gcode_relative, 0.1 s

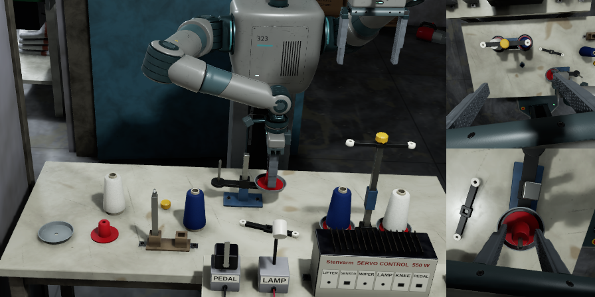R 506 -63 90, 0 0 -100, -99 10 0, 54. L 657 123 538, 0 0 -100, 0 -100 0, 128. Base. Camera 2170 -398 1169, -86 10 -50, 9 100 4

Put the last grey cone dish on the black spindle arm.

T1 G91 G1 X0.0 Y1.4 Z11.9 A0.0 B0.0 C0.0 S94.5
